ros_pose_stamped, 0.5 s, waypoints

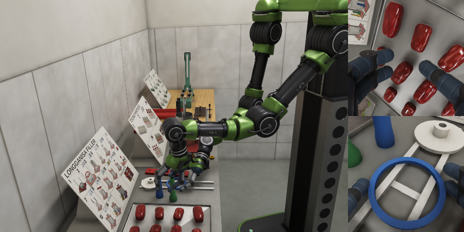R 638 34 822, 86 15 -48, 22 -97 10, 86, tips 0 -52 146, 12 51 147, -12 52 147. L 726 222 937, 48 0 -88, -88 0 -48, 29, tips 0 24 146, 12 -22 147, -12 -22 147. Base. Camera 871 1117 1567, -20 -91 -36, -97 23 -5
right_pose: {position: {x: 0.6382, y: 0.0338, z: 0.8225}, orientation: {x: -0.852, y: -0.122, z: -0.509, w: 0.013}}
right_gripper: {position: 0.0865}
right_thumb: {thumb_x: 0.0000, thumb_y: -0.0519, thumb_z: 0.1456}
right_index: {index_x: 0.0115, index_y: 0.0509, index_z: 0.1468}
right_middle: {middle_x: -0.0115, middle_y: 0.0524, middle_z: 0.1466}
left_pose: {position: {x: 0.7262, y: 0.2217, z: 0.9372}, orientation: {x: -0.685, y: 0.685, z: -0.174, w: 0.174}}
left_gripper: {position: 0.0292}
left_thumb: {thumb_x: 0.0000, thumb_y: 0.0240, thumb_z: 0.1455}
left_index: {index_x: 0.0115, index_y: -0.0224, index_z: 0.1466}
left_middle: {middle_x: -0.0115, middle_y: -0.0224, middle_z: 0.1466}
base: {forward: 0.0000, left: 0.0000, turn_left: 0.000}

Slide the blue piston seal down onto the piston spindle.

right_pose: {position: {x: 0.6381, y: 0.0339, z: 0.8440}, orientation: {x: -0.852, y: -0.122, z: -0.509, w: 0.013}}
right_gripper: {position: 0.0842}
right_thumb: {thumb_x: 0.0000, thumb_y: -0.0509, thumb_z: 0.1456}
right_index: {index_x: 0.0115, index_y: 0.0502, index_z: 0.1468}
right_middle: {middle_x: -0.0115, middle_y: 0.0520, middle_z: 0.1468}
left_pose: {position: {x: 0.7263, y: 0.2217, z: 0.9370}, orientation: {x: -0.685, y: 0.685, z: -0.174, w: 0.175}}
left_thumb: {thumb_x: 0.0000, thumb_y: 0.0237, thumb_z: 0.1457}
left_index: {index_x: 0.0115, index_y: -0.0227, index_z: 0.1467}
left_middle: {middle_x: -0.0115, middle_y: -0.0227, middle_z: 0.1467}
